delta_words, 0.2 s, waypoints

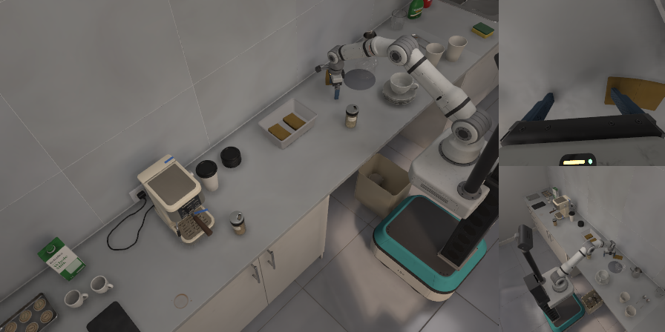R 280 1520 1604, 0 100 1, -9 -1 100, 110. Base. Camera 1534, -8 80 60, 99 11 0

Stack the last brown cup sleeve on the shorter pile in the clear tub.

R left 17 down 1 near 28 tipnear 1 close 1 B500500500
